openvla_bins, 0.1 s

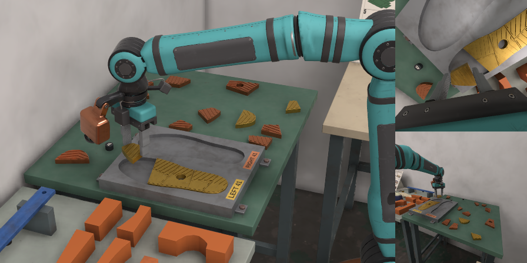R -148 32 1571, 0 85 53, 71 37 -60, 53. Camera 930, -1 -85 -52

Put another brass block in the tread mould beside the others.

129 133 125 128 112 118 100
